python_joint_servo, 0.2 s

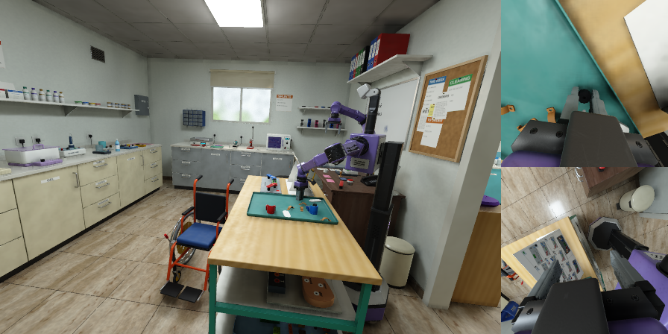R joints 156 52 64 112 90 129 -100, 361 -200 461, 0 0 -100, -94 -35 0, 94. L joints 105 90 43 125 -89 -76 49, 341 366 20, 0 0 -100, -22 -98 0, 24. Torso joints 823. Base. Camera -232 1651 523, 61 -76 -22, -78 -63 5
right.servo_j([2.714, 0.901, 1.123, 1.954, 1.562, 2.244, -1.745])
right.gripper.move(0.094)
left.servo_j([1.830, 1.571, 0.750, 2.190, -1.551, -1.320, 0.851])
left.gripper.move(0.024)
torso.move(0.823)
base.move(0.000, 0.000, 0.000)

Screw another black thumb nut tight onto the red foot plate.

left.servo_j([1.837, 1.574, 0.757, 2.189, -1.535, -1.334, 0.865])
left.gripper.move(0.000)
